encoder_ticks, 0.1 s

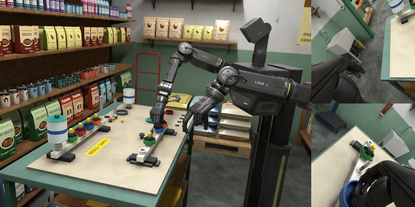R joints 115 24 -139 99 100 -15 15, 542 -51 102, 0 -1 -100, 61 79 0, 19, tips 13 21 104, 20 52 105, 5 53 105, -8 33 52, -17 33 47. L joints 125 76 -115 104 76 -68 41, 529 409 265, 0 0 -100, -98 -21 0, 69, tips 13 2 105, 20 -80 105, 5 -80 105, -8 -33 55, -18 -33 50. Torso joints 752. Base. Camera 874 1227 598, -23 -93 -28, -97 22 5
3353,2323,472,3173,3182,1875,2218,19,13,21,104,20,52,105,5,53,105,-8,33,52,-17,33,47,3472,2918,745,3227,2917,1270,2516,69,13,2,105,20,-80,105,5,-80,105,-8,-33,55,-18,-33,50,752,0,0,2048

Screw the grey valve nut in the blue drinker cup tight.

3381,2304,454,3224,2818,1821,2736,5,14,43,97,18,43,101,5,41,100,-8,33,50,-17,33,45,3473,2917,745,3228,2917,1268,2517,69,13,1,105,20,-80,105,5,-80,105,-8,-34,55,-18,-33,50,752,0,0,2048
